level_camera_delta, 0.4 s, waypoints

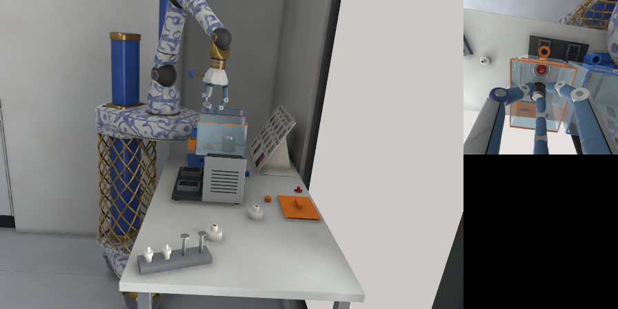R -52 277 1329, -7 100 -3, 34 5 94, 21, tips 0 -19 147, 16 9 146, -16 10 146. Base. Camera 1349, 3 32 95, 100 -9 0

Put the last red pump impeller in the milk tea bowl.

R524496506500500500530t500483500i515509500m485509500 B500501500
